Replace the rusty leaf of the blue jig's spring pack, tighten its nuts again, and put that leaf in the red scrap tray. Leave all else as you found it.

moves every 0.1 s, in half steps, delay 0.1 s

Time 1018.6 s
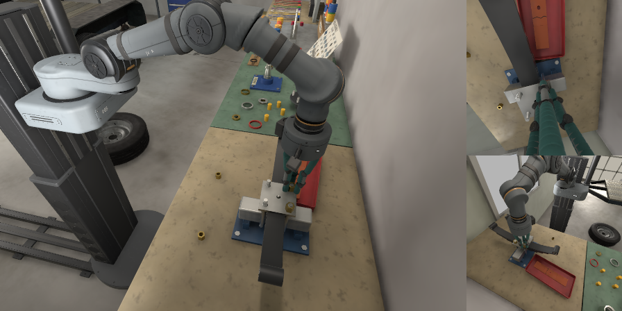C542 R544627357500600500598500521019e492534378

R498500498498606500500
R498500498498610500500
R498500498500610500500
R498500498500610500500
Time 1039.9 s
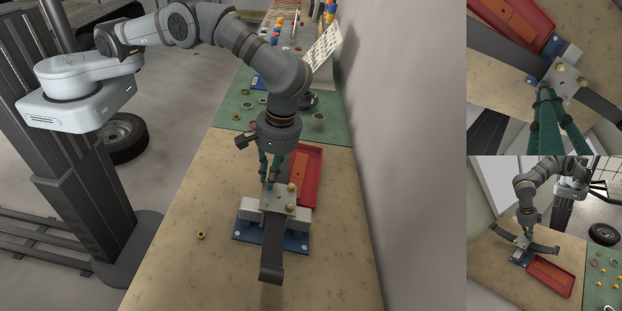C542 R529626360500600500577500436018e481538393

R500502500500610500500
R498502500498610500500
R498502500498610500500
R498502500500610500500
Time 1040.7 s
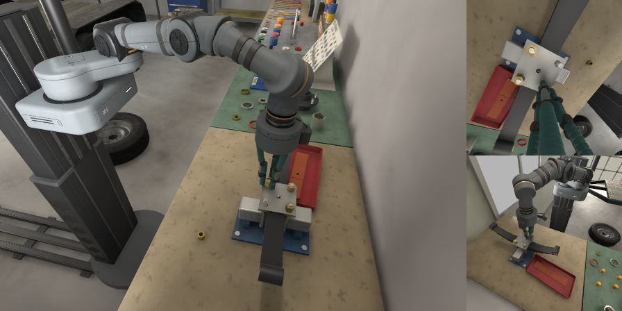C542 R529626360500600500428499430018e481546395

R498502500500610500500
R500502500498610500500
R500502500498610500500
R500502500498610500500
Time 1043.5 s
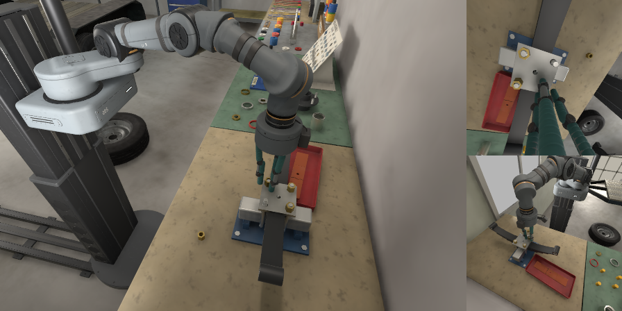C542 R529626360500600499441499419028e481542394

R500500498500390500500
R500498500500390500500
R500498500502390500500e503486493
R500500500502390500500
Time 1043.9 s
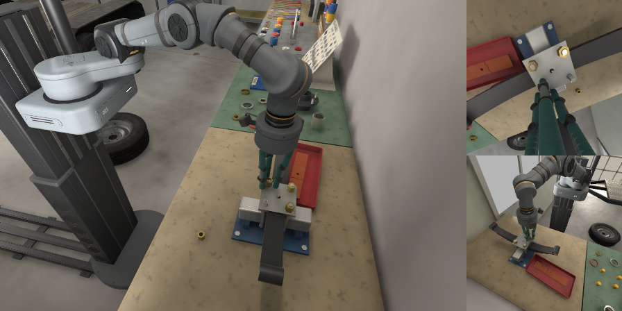C542 R528626360500600499520499402028e481538394

R500502500500390500500
R500500498500392500500
R500498500500392500500e505492495
R500500500500390502500
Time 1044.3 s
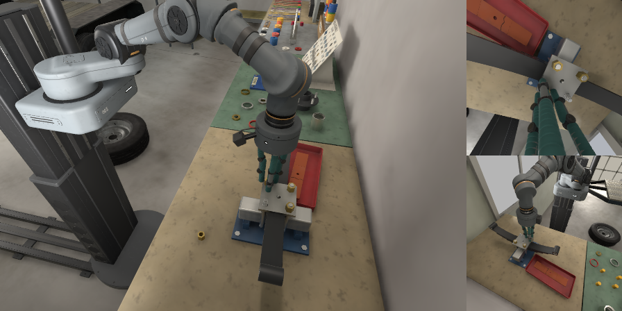C542 R528626360501600500586499449028e482534392

R500500502500392500500
R500500500502406500500
R500498498502424500486
R500500500500452500500
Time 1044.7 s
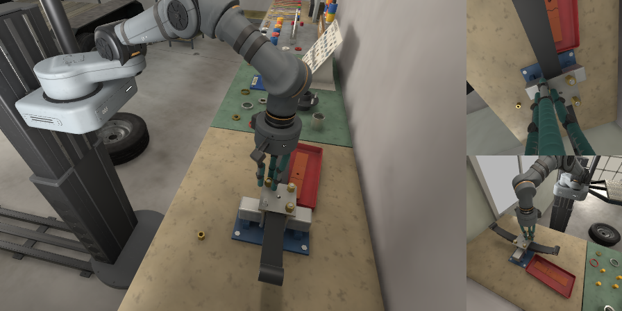C542 R529626360500600500598500522028e482532391

R500500502500478500500
hold
hold
hold
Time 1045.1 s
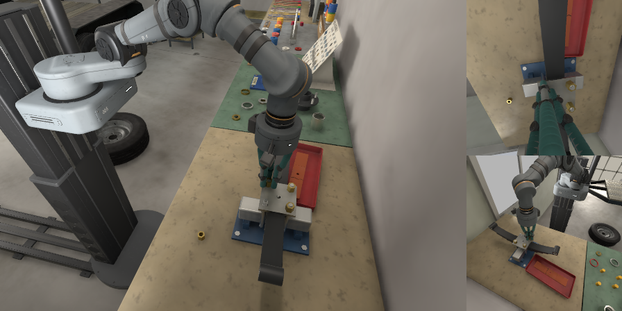C542 R529626360500600500593500538018e482531391

R498500500500536500500e497510505
R498500500500572500500
R498500500498594500500
R498500500500604500500
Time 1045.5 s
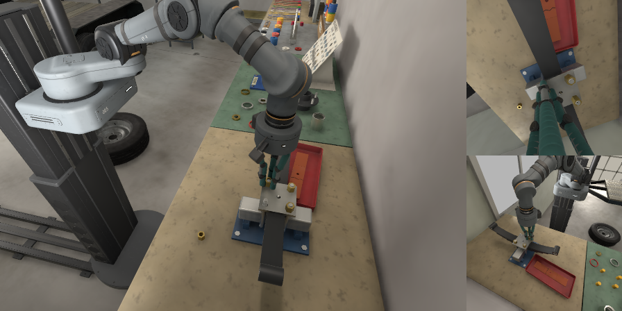C542 R529626360501600500600499502018e482532392

R498500500500608500500e499520504
R500500500500610500500
R498500500498610500500
R498500500498610500500
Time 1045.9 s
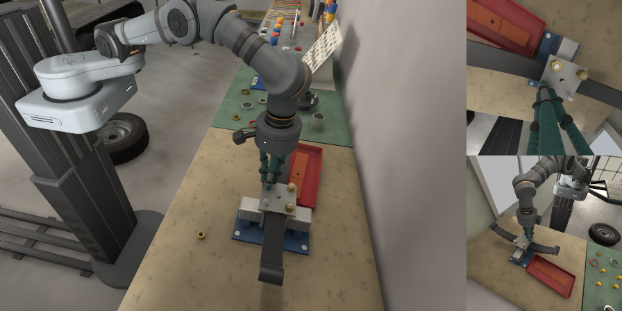C542 R529626360501600500570499428018e481535393

R498500500500610500500
R498500500500610500500e498520502
R498500500500610500500
R498500500500610500500
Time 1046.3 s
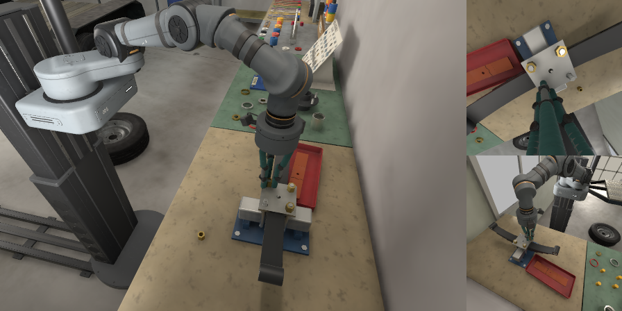C542 R529626360500600500493500400018e481538394

R498500500500610500500
R498500500500610500500e502522500
R498500500498610502500
R498500500498610500500
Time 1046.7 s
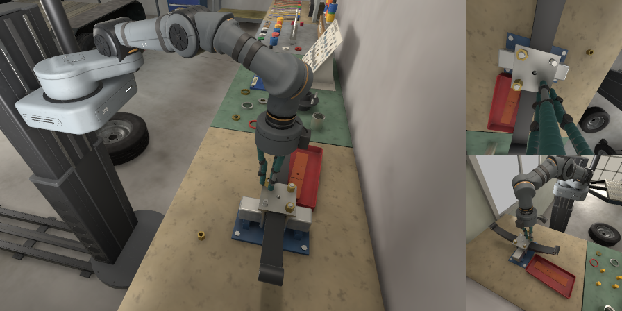C542 R529626360500600500415500447018e481543394

R498500500498610500500
R498500500500610500500e500524500
R500500500500610500500
R500500500498608500500
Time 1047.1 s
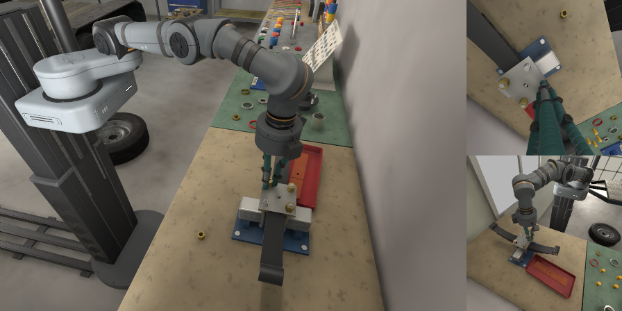C542 R529626360500600501401500517018e481546394

R500500500498608500500
R500500500498610500500
R500500500500610500500
R500500500500608500500e500528500
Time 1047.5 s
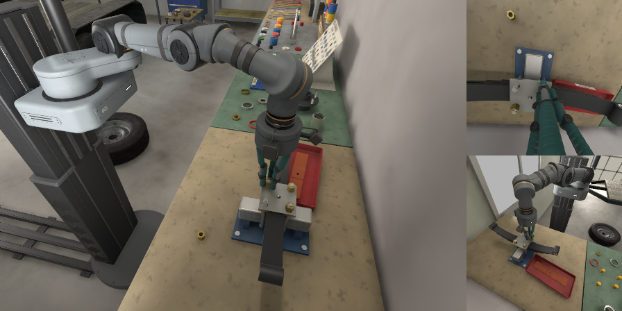C542 R529626360500600500446500584018e480550395

R500500500498598500500
R500500500498582500510
R500500500500546500500
R500500500500506500500
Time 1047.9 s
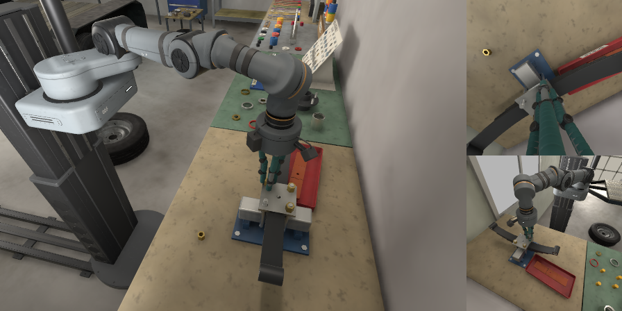C542 R529626360501600500510500599021e480555395

R500500498500466500500
R500500500500434500500
R500500502500412502500
R500500500500398500500
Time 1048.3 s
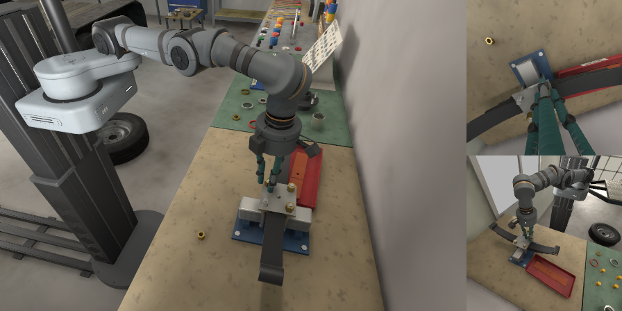C542 R528626360500600500478500597028e480553395

R500500498502392500500e498486498
R498498500502390500500
R500498502500390500500
R500500502500390500500
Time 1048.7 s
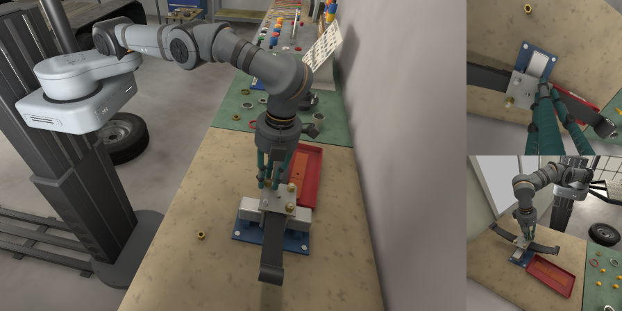C542 R528626360500600500413500550028e481549394

R500500500502390500500
R500500498502390500500e501486496
R500500500500390500500
R500500500500390500500
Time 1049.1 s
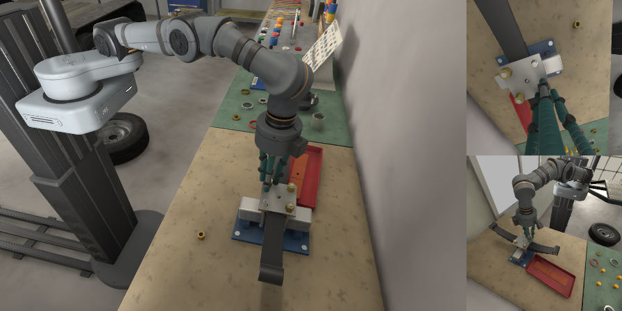C542 R528626360500600500405500470028e481545394

R500500500502390500500
R500500498502390500500e501488496
R500500500500390500500
R498500500500392500500
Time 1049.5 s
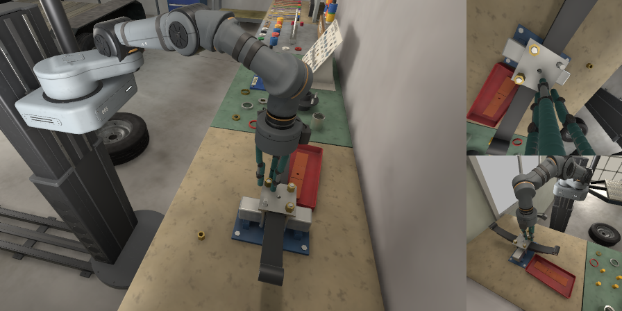C542 R529626360500600500459500409028e481541394

R500500500500390500500
R502500500502390500500
R500500500502390502500e503492495
R500498500500390500500
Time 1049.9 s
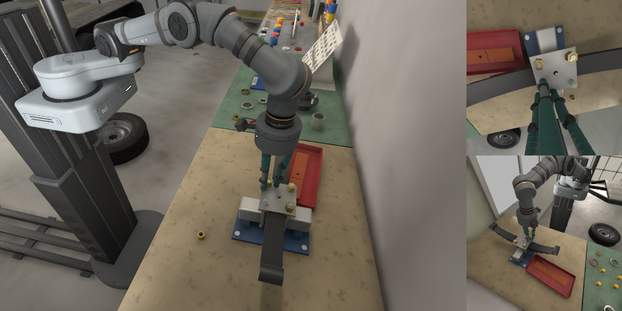C542 R528627360500600500540500408028e482537393

R500498500500392500500
R500500500500390500500
R500502500502390500500
R500500500502392500500e501488494
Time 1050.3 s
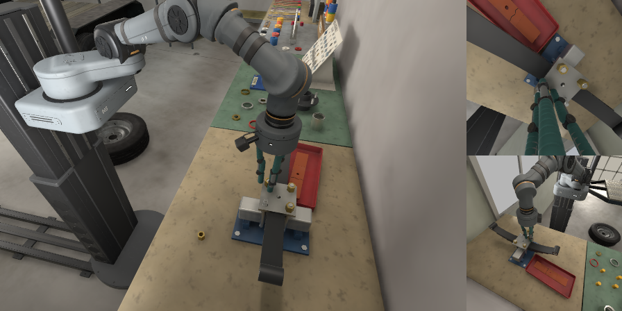C542 R529627360500600500598500479028e482533392

R500498500500406500500
R500500502500424500486
R500500500500452500500
R500500498500480500500
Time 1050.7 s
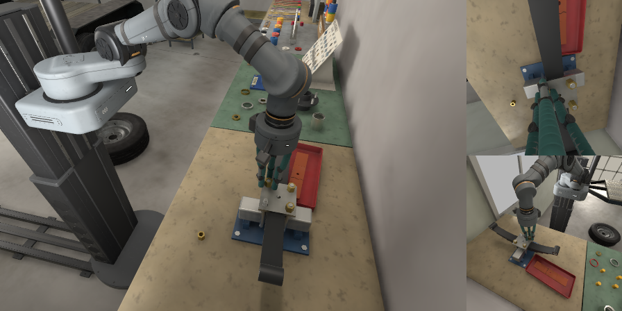C542 R529626360500600500595500532023e482531391

R500500500500494500500
hold
hold
R498500500500536500500
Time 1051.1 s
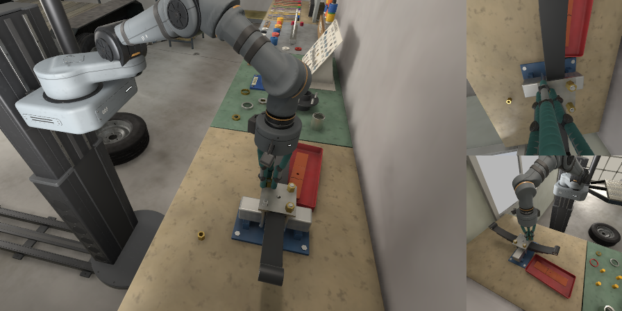C542 R529626360501600500593500538018e482531391

R498500500500574500500e495514507
R498500500500594500500
R498500500500604500500
R500500500500610500500
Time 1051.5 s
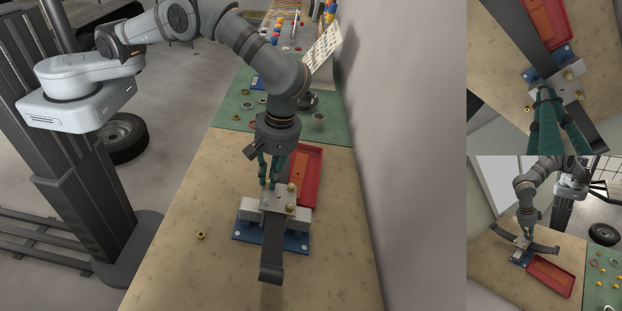C542 R529627360501600500598499483018e482533392

R500500500500610502500
R498500500498610500500e499518506
R498500500498610500500
R498500500500610500500
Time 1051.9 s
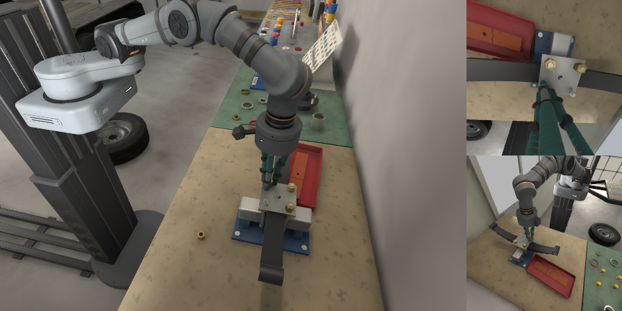C542 R529627360500600499553499415018e482536393

R498500500500610500500e498516502
R498500500500610500500
R498500500500610500500
R498500500498610500500e501522504
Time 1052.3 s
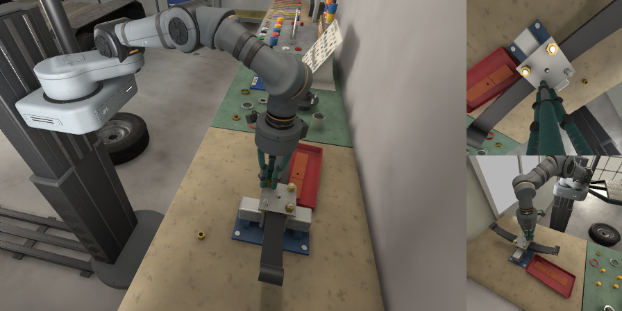C542 R529627360500600500473500404018e481539394

R498500500498610500500
R498500500498610500500
R498500500500610500500
R498500500500610500500e500524500
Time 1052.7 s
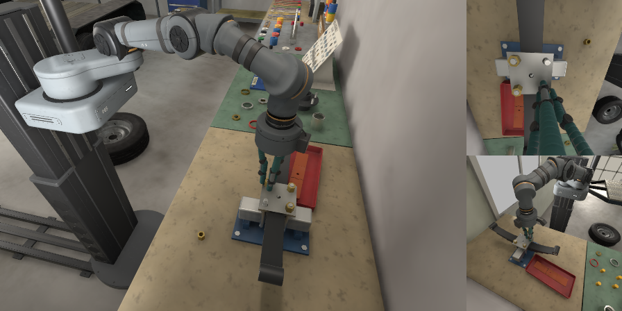C542 R529627360500600500410500456018e481543394

R500500500498610500500
R500500500498608500500
R500500500500608500500
R500500500500610500500
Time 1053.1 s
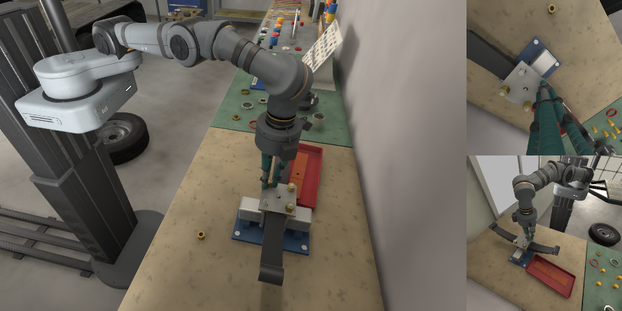C542 R529627360500600500407500537018e481548394

R500500500498610500500
R500500500498610500500
R500500500498608500500
R500500500500600500500e500526500
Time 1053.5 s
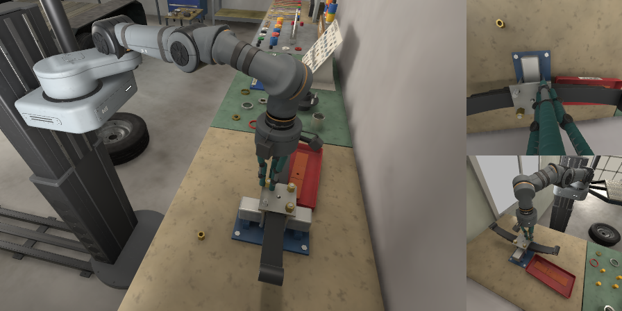C542 R529627360500600500465500594018e480551395

R500500500500582500510
R500500500500544500500
R500500500500504500500
R498500500500466500500
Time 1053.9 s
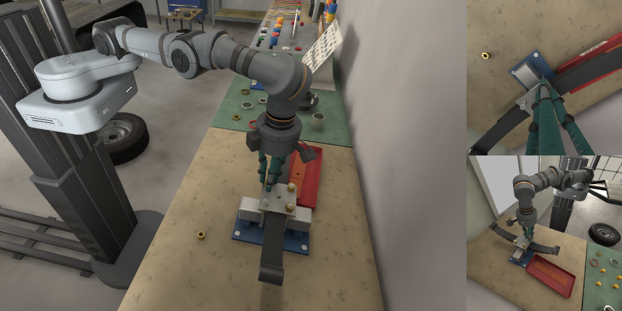C542 R529627360501600500511500599027e480555395

R500500500500436500500
R500500500500412500500
R500500500500398500500e502486500
R500500500500392500500
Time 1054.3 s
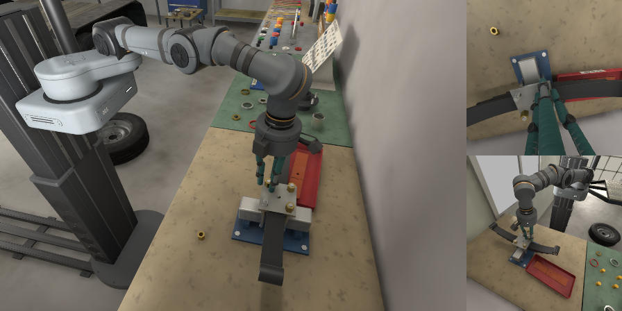C542 R528627360500600500450500587028e480552395

R500500500502390500500
R500500500502390500500
R500500500500390500500
R500498500500390500500e504488499
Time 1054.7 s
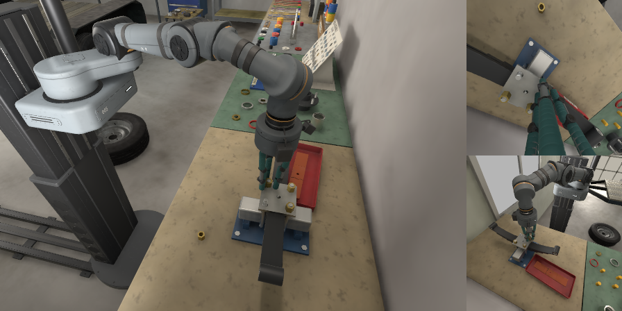C542 R528627360500600500405500532028e481548394

R500498500502390500500
R500500500502390500500
R500500500500390500500
R500500500500390500500
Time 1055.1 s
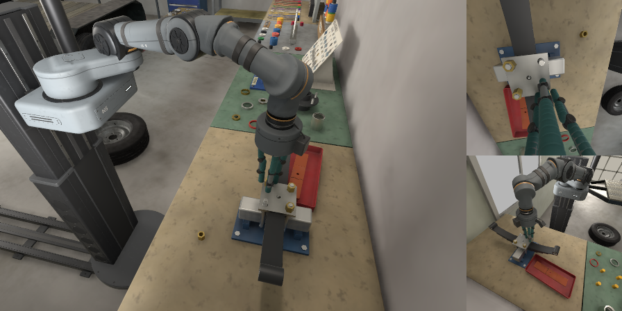C542 R528627360499600500419499442028e481543394

R500500500502390500500e501486496
R500500500502390500500
R500500498500390500500
R500500500500392500500
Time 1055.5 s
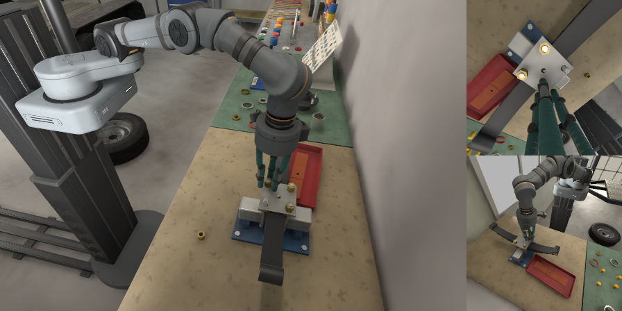C542 R528627360500600500479500402028e481540394

R500500500502392500500e499488496
R500500500502390502500
R500498500500390500500
R500500500500390500500
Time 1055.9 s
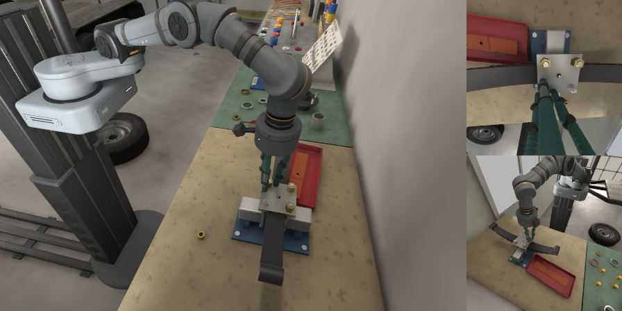C542 R529627360500600500558500419028e482537393

R500500502500390500500e503490497
R500500500502390500500
R500500500502392500500
R500500498500406500500
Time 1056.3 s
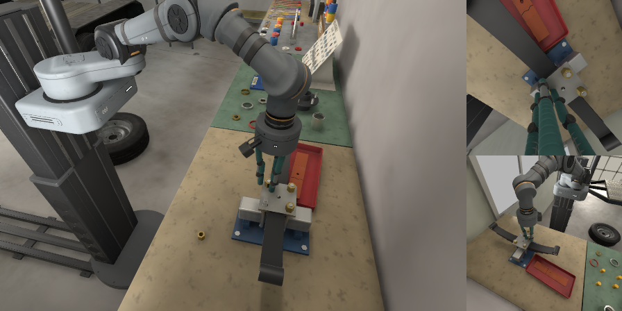C542 R528627360501600500599499489028e482533392

R500500500500424500486e500496500
R498500502500452500500
R500500502500478500500
R500500500
